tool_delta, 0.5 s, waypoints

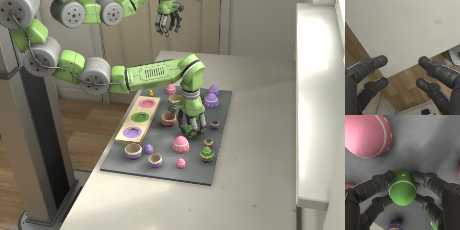R 36 915 1211, 0 100 0, -55 0 83, 19, tips 20 -16 145, 18 19 146, -18 19 146, -18 -19 146. L -44 790 1806, 1 100 0, -68 0 -74, 43, tips 18 30 147, 18 -29 146, -18 -29 146, -18 29 146. Base. Camera 946, -2 57 82, 100 3 0

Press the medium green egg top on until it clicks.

R516422440500500500485t499524487i500461477m500462478r500540476 L500500500500500500501t500500500i500500500m500500500r500500500 B500500500
